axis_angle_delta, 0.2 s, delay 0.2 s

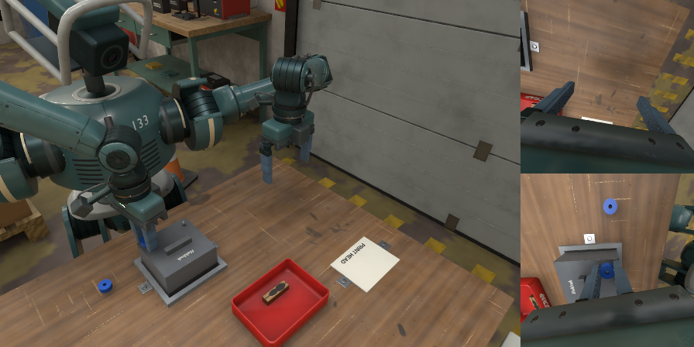R 316 -4 77, 1 1 -100, -92 -38 -1, 23. L 304 322 135, 0 1 -100, -25 97 1, 110. Base. Camera 843 -44 586, -71 39 -59, 49 87 0

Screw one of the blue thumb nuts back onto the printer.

right position: 0.0 0.0 0.0; rotation: 0.00 0.00 1.00 43.6; gripper: 3.3
left position: 0.0 0.0 0.0
